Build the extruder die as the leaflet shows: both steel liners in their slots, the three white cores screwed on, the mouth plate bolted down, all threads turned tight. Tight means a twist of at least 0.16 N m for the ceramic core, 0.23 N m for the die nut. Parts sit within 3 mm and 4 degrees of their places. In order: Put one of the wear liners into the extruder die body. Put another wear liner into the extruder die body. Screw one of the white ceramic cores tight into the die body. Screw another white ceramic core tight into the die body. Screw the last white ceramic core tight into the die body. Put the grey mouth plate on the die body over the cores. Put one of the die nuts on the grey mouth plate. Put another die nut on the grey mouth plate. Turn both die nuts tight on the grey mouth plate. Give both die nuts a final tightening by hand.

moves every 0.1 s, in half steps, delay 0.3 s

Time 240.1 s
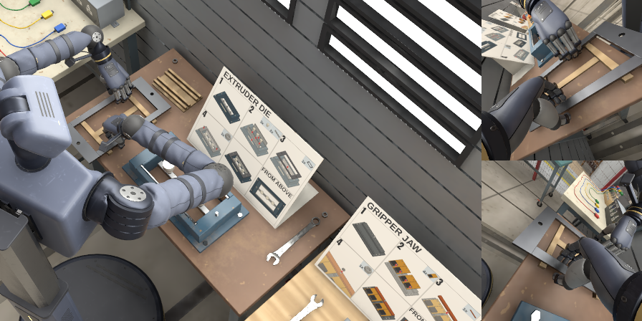C560 R425951519500600500433500574026t515526624i521567626m504567626r488568622l472572609e504890453 L420951563499600500433499574027t515474624i521432625m504432625r488431621l473429609e349884531

Rt500504500r500500499l500494500 Lt500496500i500501500m500501500r500505500l500506500
Rt501508498i499492498m500496498r500497499l500491500 Lt500496500r500505500l500506500
Rt502519493i499485495m501491497r500496498 Lt501492498i500506499m500503499r500501500l500505500
Rt503528488i499479493m501488496 Lt502481493i500512496m501507497r500503499
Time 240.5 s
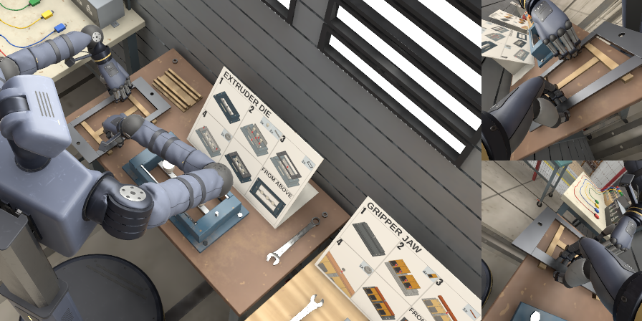C560 R425951520500600500433500574019t515530625i521564626m504564626r487563623l472566610e504890453 L420951563499600500433500574019t515470624i521436626m504436626r488436622l472435609e349884531

Rt503528488r501494498 Lt503471487i499518493m501510496r500505498
Rt503529488l500499500
Lt503472488i499518494m500510497r501505498l500501500
Rr500495499
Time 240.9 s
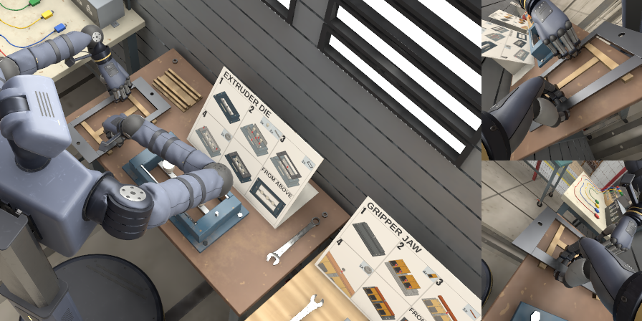C560 R425951520500600500433500574015t515532624i522562626m504563626r488563622l472558610e504890453 L420951563499600500433500574015t515468624i521438625m504437625r487437622l472440609e349884531

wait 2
R500482494 L500480497
R500460494 L500458497
R497444497r501494498 L501440499
R497436494 L501436496e497472514
R499434493 L500432494
